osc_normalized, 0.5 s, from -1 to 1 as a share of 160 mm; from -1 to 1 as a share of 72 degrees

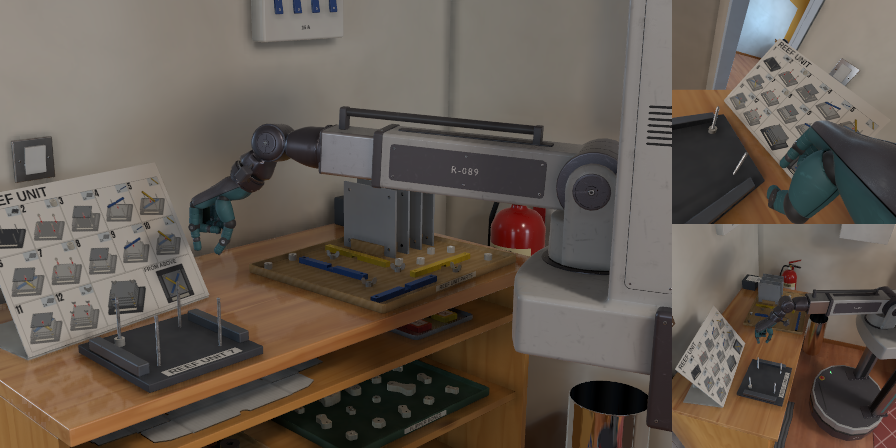R 723 100 161, 4 14 -99, 99 9 5, 11, tips 15 26 122, 15 69 122, 7 36 86, -8 31 79, -18 32 70. Base. Camera -214 1448 627, 43 -87 -25, -90 -45 -1

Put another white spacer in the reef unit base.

[-0.274, -0.695, -0.032, 0.008, 0.008, -0.137, 0.76, 0.000, 0.000, 0.000, 0.000, 0.000, 0.000, 0.000, 0.000, 0.000, 0.000, 0.000, 0.000, 0.000, 0.000, 0.000, 0.000, 0.000, 0.000]
